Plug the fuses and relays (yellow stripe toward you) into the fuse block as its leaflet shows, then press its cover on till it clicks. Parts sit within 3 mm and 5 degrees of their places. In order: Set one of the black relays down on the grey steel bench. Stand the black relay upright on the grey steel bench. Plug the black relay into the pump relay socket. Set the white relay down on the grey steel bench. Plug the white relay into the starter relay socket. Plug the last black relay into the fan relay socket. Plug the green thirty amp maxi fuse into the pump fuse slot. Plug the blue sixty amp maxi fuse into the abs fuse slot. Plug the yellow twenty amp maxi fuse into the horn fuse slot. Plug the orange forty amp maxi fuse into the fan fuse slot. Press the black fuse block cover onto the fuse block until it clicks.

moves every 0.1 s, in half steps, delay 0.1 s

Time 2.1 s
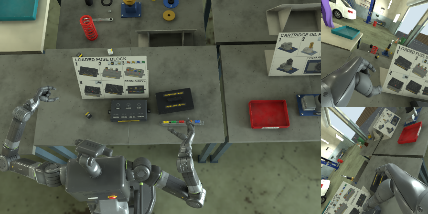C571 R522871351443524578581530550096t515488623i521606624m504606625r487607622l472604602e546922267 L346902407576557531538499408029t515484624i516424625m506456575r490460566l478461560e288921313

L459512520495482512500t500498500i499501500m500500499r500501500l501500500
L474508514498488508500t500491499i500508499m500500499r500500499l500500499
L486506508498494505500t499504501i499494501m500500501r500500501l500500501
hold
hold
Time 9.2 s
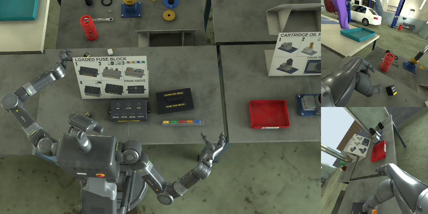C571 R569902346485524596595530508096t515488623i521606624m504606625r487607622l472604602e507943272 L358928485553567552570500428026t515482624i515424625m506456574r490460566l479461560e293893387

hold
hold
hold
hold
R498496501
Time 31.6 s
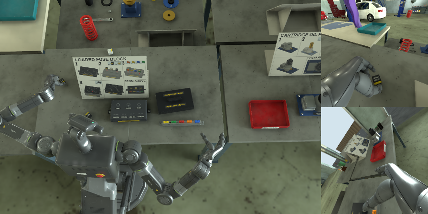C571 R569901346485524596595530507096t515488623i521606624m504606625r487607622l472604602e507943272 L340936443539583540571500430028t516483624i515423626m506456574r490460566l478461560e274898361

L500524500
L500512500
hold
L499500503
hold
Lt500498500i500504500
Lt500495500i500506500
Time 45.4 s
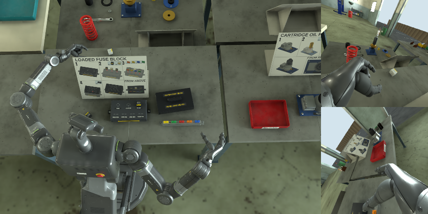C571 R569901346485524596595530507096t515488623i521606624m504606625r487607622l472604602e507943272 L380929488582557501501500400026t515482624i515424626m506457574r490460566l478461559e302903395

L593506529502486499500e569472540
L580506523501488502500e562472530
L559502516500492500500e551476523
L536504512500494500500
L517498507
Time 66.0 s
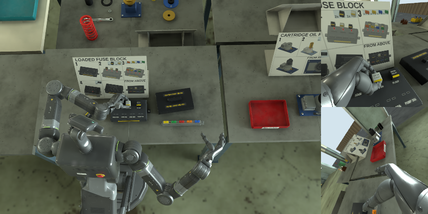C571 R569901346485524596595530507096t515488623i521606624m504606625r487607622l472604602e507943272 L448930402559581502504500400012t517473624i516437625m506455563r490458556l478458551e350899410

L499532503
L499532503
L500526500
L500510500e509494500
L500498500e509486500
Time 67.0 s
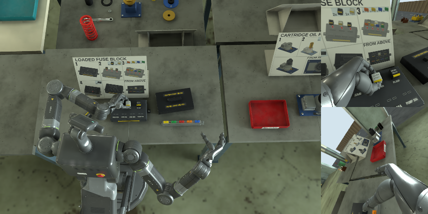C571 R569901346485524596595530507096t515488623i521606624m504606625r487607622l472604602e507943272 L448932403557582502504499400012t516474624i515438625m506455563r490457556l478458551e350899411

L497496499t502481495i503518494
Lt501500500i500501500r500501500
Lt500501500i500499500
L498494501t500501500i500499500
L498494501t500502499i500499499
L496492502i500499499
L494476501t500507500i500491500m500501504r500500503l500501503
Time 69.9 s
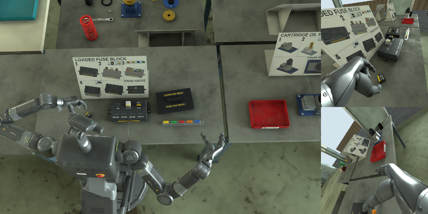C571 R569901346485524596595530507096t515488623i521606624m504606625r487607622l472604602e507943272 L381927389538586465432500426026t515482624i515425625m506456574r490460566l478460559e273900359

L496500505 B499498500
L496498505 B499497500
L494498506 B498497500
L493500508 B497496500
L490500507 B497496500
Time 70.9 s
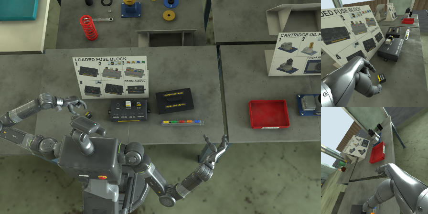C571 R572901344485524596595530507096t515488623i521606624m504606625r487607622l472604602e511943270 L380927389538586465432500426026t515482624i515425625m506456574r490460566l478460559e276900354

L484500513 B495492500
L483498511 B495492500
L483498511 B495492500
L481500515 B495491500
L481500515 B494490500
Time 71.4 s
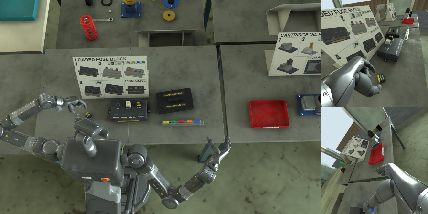C571 R576901341485524596595530507096t515488623i521606624m504606625r487607622l472604602e515943267 L381927389538586465432500426026t515482624i515425625m506456574r490460566l478460559e279900348

L481500515 B494490500
L479500516 B494490500
L479500516 B494489501
L477500517 B493489501
L477500517 B493488500
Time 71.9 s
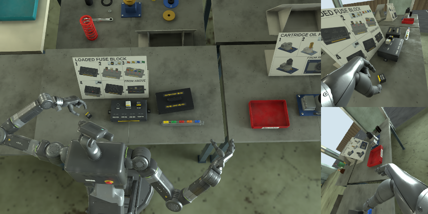C571 R582901337485524596595530507096t515488623i521606624m504606625r487607622l472604602e520943263 L380927389538585465433500426026t515482624i515425625m506456574r490460566l478460559e284900342

L476498518 B493488500
L476500520 B492488500
L475500520 B492487500
L474500519 B492487500
L474500519 B492487500
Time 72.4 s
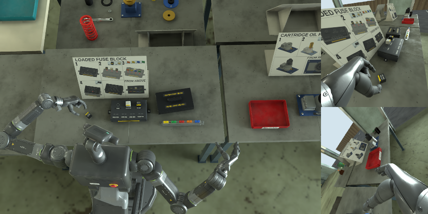C571 R588901333485524596595530507096t515488623i521606624m504606625r487607622l472604602e527943259 L380927389538585465433500426026t515482624i515425625m506456574r490460566l478460559e290899336

L474500519 B492487500
L472500520 B492486500
L473500521 B492486500
L473498521 B491486500
L473498521 B491486500
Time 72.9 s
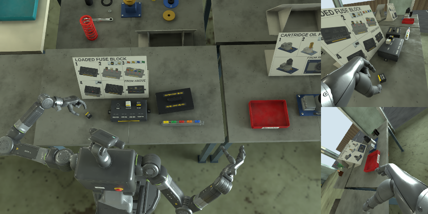C571 R595901328485524596595530507096t515488623i521606624m504606625r487607622l472604602e534943254 L380927389538585465433500426026t515482624i515425625m506456574r490460566l478460559e297899330

L470500521 B491485500
L470500521 B491485501
L473500521 B491485501
L471500522 B491485500
L470500521 B491485500
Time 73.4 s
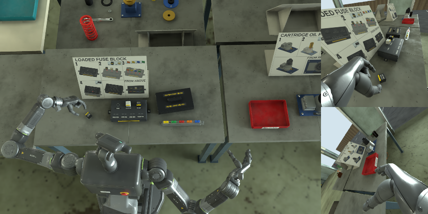C571 R603901323485524596595530507096t515488623i521606624m504606625r487607622l472604602e542943249 L380927389538586465433500426026t515482624i515425625m506456574r490460566l478460559e304899324

L470500521 B491485500
L471500522 B491485500
L471500522 B491485500
L471500522 B491485500
L473500521 B492486500
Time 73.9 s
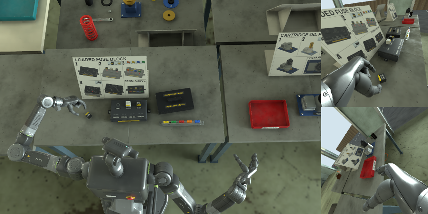C571 R611901318485524596595530507096t515488623i521606624m504606625r487607622l472604602e550943243 L380927389538585465433500426026t515482624i515425625m506456574r490460566l478460559e313900320

L470500521 B492486500
L470500521 B491485500
L472500520e502496508 B491485500
L475498520e503494514 B491486501
L475498520 B492486501
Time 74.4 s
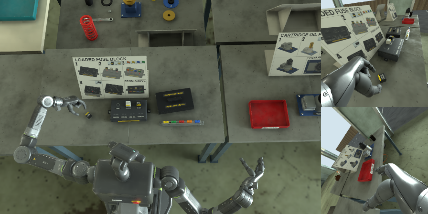C571 R619901312485524596595530507096t515488623i521606624m504606625r487607622l472604602e558943238 L380927389538585465433500426026t515482624i515425625m506456574r490460566l478460559e321900317

L470502521 B492486500
L473500521 B492486500
L474500519 B492487500
L474500519 B492487500
L476500518 B492487500
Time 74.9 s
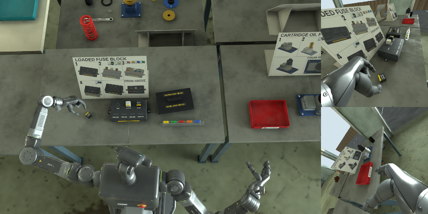C571 R626901308485524596595530508096t515488623i521606624m504606625r487607622l472604602e565943234 L380927389538585465433500426026t515482624i515425625m506456574r490460566l478460559e329900316

L476500518 B492487500
L478500519 B493488500
L478500519 B493489500
L477500517 B493489500
L476500515 B493489500
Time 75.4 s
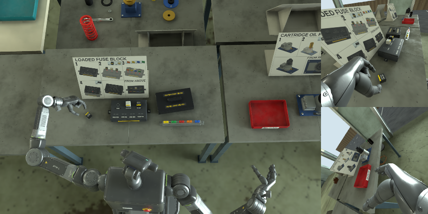C571 R633901303485524596595530507096t515488623i521606624m504606625r487607622l472604602e572943229 L380927389538586465433500426026t515482624i515425625m506456574r490460566l478460559e337901315

L481498515 B494489500
L483500514 B494490500
L483500514 B494490500
L483498514 B495491500
L483500514 B495491501
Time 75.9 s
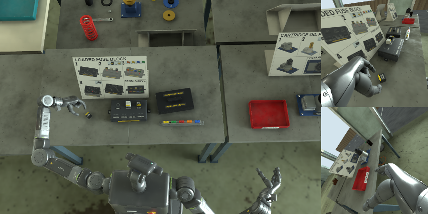C571 R638901300485524596595530507096t515488623i521606624m504606625r487607622l472604602e577943225 L380927389538585465433500426026t515482624i515425625m506456574r490460566l478460559e344901315

L484500513 B495492501
L485500510 B495493500
L485500510 B496493499
L487500509 B496493500
L490500510 B496494500
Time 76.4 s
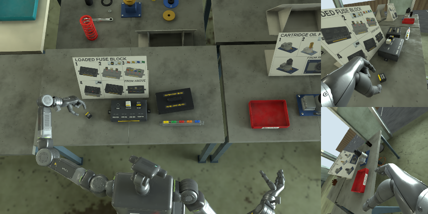C571 R642901297485524596595530508096t515488623i521606624m504606625r487607622l472604602e582943222 L379927389538586465433500426026t515482624i515425625m506456574r490460566l478460559e350901315

L491500509 B497494500
L490498507 B497495500
L490500507 B497496500
L492500507 B498496500
L494500506 B498497500
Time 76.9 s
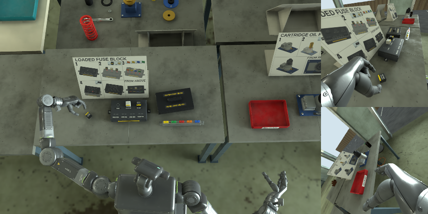C571 R645901295485524596595530508096t515488623i521606624m504606625r487607622l472604602e584943220 L380927389538586465433500426026t515482624i515425625m506456574r490460566l478460559e355901316

L497500506 B498498500
L496500505 B499498500
hold
hold
L499500503
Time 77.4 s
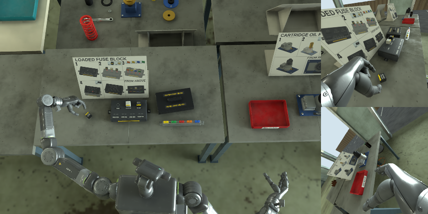C571 R646901294485524596595530508096t515488623i521606624m504606625r487607622l472604602e586943220 L379927389538586465433500426026t515482624i515425625m506456574r490460566l478460559e357901316

hold
hold
hold
L516508496
L530518493500502500500
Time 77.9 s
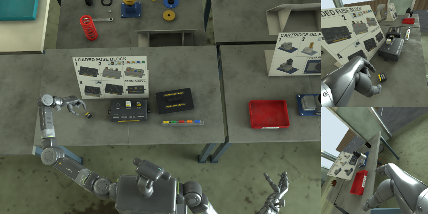C571 R646901294485524596595530508096t515488623i521606624m504606625r487607622l472604602e586943220 L380927389538586465433500426026t515482624i515425625m506456574r490460566l478460559e357901317

L536528492
L535536493
L522538495500500500500
L509534500
L501528502
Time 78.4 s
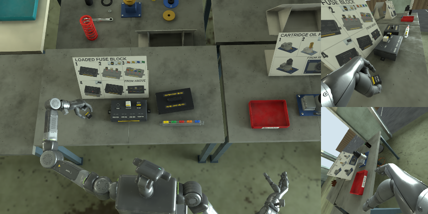C571 R646901294485524596595530508096t515488623i521606624m504606625r487607622l472604602e586943220 L387936387538586465432500427026t515482624i515425625m506456574r490460566l478460559e355904312

L501524502
L501512502
L501504502
hold
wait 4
L503500501
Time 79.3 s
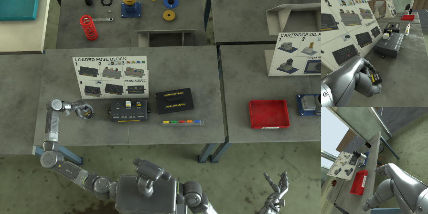C571 R646901294485524596595530508096t515488623i521606624m504606625r487607622l472604602e586943220 L388940387538586465432500427026t515482624i515425625m506456574r490460566l478460559e355906312

hold
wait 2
Lt500496500i500504500
hold
Lt500496500i500504500
Lt500497500i500504500
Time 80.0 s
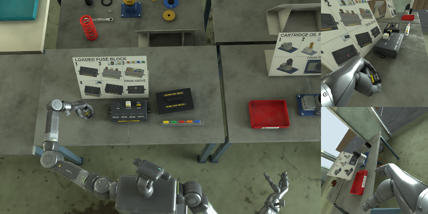C571 R646901294485524596595530508096t515488623i521606624m504606625r487607622l472604602e586943220 L388940387538586465432500427021t515478624i515428625m506456574r490460566l478460559e355906312

Lt500497500i500504500
Lt500497500i500504500
Lt500497500i500504500
Lt500497500i500504500
Lt500496500i500505500
Lt500495499i500505499
Lt502482495i503518494m500500498r500500498l501500498
Lt503469489i505530487m500500497r500500497
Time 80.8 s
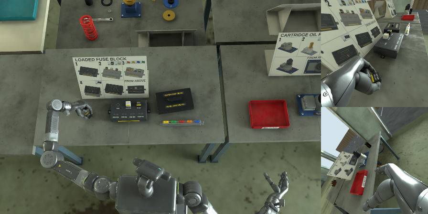C571 R646901294485524596595530508096t515488623i521606624m504606625r487607622l472604602e586943220 L388940387538586465432500427014t515474624i515434626m506456574r490460566l478460559e355906312

Lt504466486i506533484m500500497l501500497
Lt504465485i505534484m500500497r500500497
Lm500500497r500500497l500500498
Lm500500497l500500498
Lm500500497r500500497l500499498
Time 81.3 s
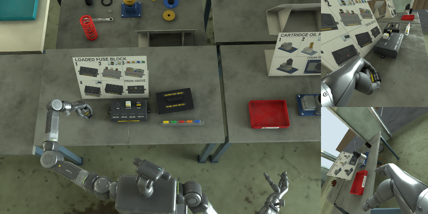C571 R646901294485524596595530508096t515488623i521606624m504606625r487607622l472604602e586943220 L388940387538586465432500427011t515472624i516435625m507456570r490460562l479460556e355906312

L499488503
L499470503i506535483m500500497r500499497l500499498
L501448502
L502428499m500500497r500499498l500499498
L504420500500494500500
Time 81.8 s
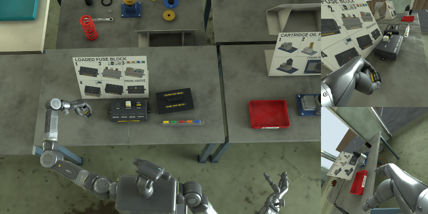C571 R646901294485524596595530508096t515488623i521606624m504606625r487607622l472604602e586943220 L388934387538586465432500427011t515471624i516435625m507456565r490459558l478459553e355904313

L511424503500484500500e493470488
L517444502500474500500t505467486m500499499r500499499e487478475
L522472502500466500500
L522494504500464500500
L522500504500462500500r499499499
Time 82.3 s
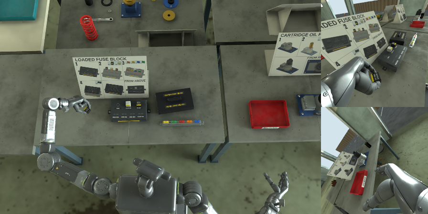C571 R646901294485524596595530508096t515488623i521606624m504606625r487607622l472604602e586943220 L391918388543586472446500416011t515471624i515435625m507455563r490458557l478458551e352899308

L522500504499464498500
L522500504499464498500
L524500503500462500500
L524500503500462500500
L524498503500464500500
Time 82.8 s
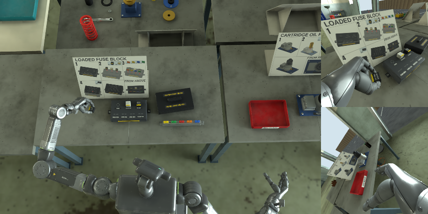C571 R646901294485524596595530508096t515488623i521606624m504606625r487607622l472604602e586943220 L398918389550586489479500402011t515471624i515435625m507455563r490457556l478458551e349899299

L524498503500464500500
L525500505502462499500
L525500505500462500500
L524500503500462500500
L525500505500462500500
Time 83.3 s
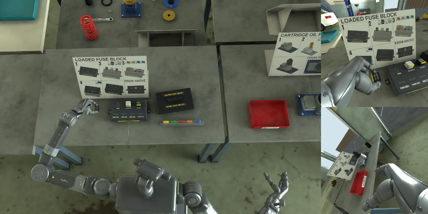C571 R646901294485524596595530508096t515488623i521606624m504606625r487607622l472604602e586943220 L405918390551586507514500401011t515471624i515435625m507455563r490457556l478458551e348898295

L525500505500462500500
L525500505499464498500
L527500504499464498500
L525500505500462500500e513498541
L526500506500462500500e517494548
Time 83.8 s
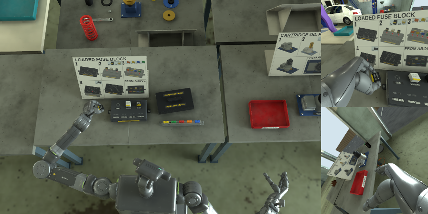C571 R646901294485524596595530508096t515488623i521606624m504606625r487607622l472604602e586943220 L412918391546586524547500412011t515471624i515435625m507455563r490457556l478458551e349898301

L526500506500464500500
L525500505498464501500
L527500504498462501500
L528500505500464500500
L528502505499464498500
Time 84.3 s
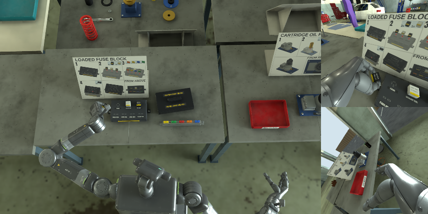C571 R646901294485524596595530508096t515488623i521606624m504606625r487607622l472604602e586943220 L418918392534586539575501434011t515471624i515435625m507455563r490457556l478458551e356898316

L525500505497464499500
L525500505498464501500e549490562
L528500505500462500500e552474558
L528500505500462500500e553458551
L528500505498464501500e555436543
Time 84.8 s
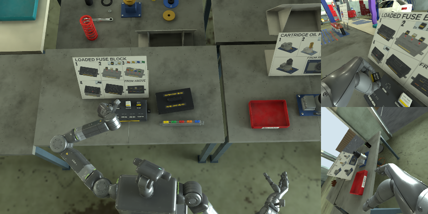C571 R647901294485524596595530507096t515488623i521606624m504606625r487607622l472604602e586943220 L425918394519585548593500463011t515471624i515435625m507455563r490457556l478458551e369895333

L525500505498464501500e557418533
L523502506500466500500e554420525
L521506505499468498500e553440522
L515516503499476498500e546462518
L506526503500488500500e525478509
